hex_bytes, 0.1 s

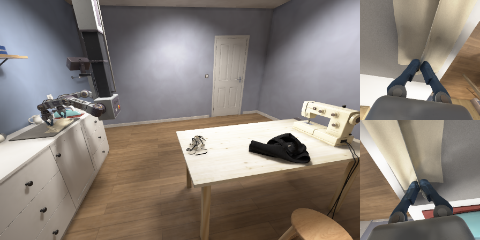R -1319 487 1495, 5 100 0, -98 5 -17, 1. L -1278 487 1272, 3 100 1, 99 -3 16, 2. Base. Camera 675, -1 36 93, 100 4 0

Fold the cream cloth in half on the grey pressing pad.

7FF8208267F08057FEFFF8037E9824800800800F03800800800
